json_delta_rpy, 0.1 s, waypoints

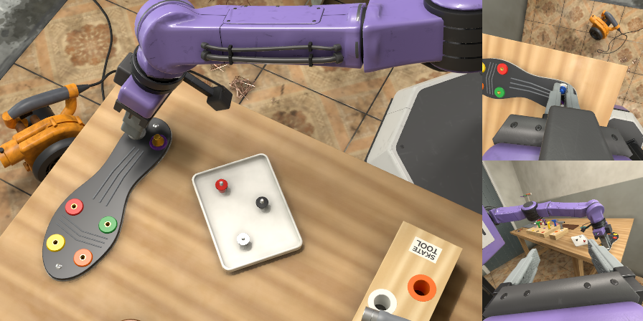R 456 -229 977, 15 99 -7, 99 -15 0, 94. L 716 6 792, 32 -12 -94, -72 -68 -16, 12. Camera 757 623 1738, -14 -47 -87, -94 35 -3

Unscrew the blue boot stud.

{"right": {"position": {"x": 2.9, "y": 0.1, "z": -1.2}, "rotation": {"roll": 0.0, "pitch": 0.2, "yaw": 0.0}}, "left": {"position": {"x": 0.3, "y": 1.7, "z": 4.1}, "rotation": {"roll": -4.2, "pitch": 3.0, "yaw": 14.6}, "grip": 0.01}}
